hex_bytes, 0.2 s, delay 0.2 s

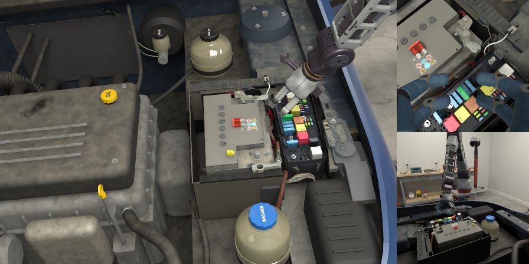R 148 850 910, -41 88 25, 62 6 78, 38, tips 18 -27 131, 18 27 131, -18 27 131, -18 -27 130. Camera 889, -8 72 69, 99 11 0

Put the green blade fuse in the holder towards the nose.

7F67E58028CD872692B34800800800800800800800800800800800800
